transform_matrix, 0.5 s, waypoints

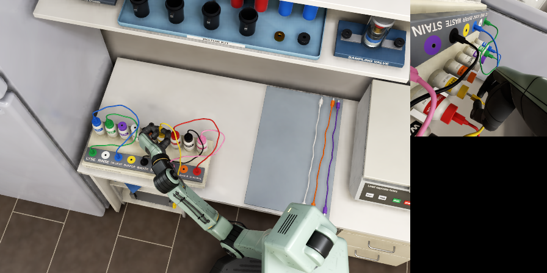R 574 450 923, 92 -29 -25, 29 95 -4, 0, tips 24 41 129, 24 67 131, 8 54 75, -14 52 66. Base. Camera -177 210 2530, 41 4 -91, 6 -100 -2
matrix: -0.250 0.294 0.923 0.574 0.039 0.955 -0.294 0.450 -0.968 -0.037 -0.250 0.923; gripper: 0.000; thumb: 0.024 0.041 0.129; index: 0.024 0.067 0.131; middle: 0.008 0.054 0.075; ring: -0.014 0.052 0.066
base: 0.000 0.000 0.000

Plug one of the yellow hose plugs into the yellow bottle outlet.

matrix: -0.207 0.291 0.934 0.573 0.017 0.956 -0.294 0.449 -0.978 -0.045 -0.203 0.916; thumb: 0.026 0.055 0.123; index: 0.028 0.055 0.124; ring: -0.013 0.053 0.066
